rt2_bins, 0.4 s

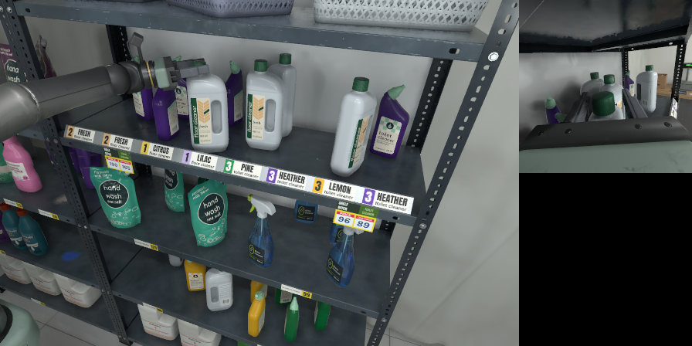R 622 -336 1016, 60 -79 11, -80 -61 0, 56. Base. Camera -139 -760 1240, 80 27 -54, 34 -94 3

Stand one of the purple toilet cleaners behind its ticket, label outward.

0 125 131 131 128 128 128 125 128 128 128
